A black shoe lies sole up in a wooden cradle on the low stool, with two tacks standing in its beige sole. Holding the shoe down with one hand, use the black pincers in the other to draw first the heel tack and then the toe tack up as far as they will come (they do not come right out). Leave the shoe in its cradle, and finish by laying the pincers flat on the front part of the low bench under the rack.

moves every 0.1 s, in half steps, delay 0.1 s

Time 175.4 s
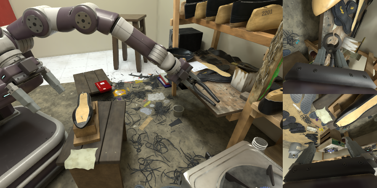C534 R429568350556582484526502597094e350476334 L559589404577563515560422516029e453522399

L507498499
L503496499
hold
hold
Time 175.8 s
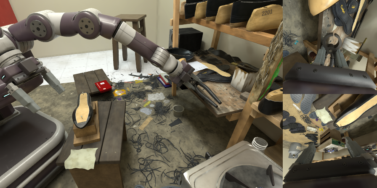C534 R429568350556582484526502597094e350476334 L561590404577562515560422516029e454524399

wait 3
L501492498
hold
L500494500499500497500
L498494499
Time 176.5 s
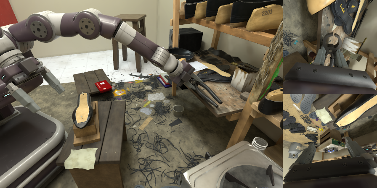C534 R429568350556582484526502597094e350476334 L561590404577562514560422516029e454524399

hold
L500496500
L504502502
L509506505
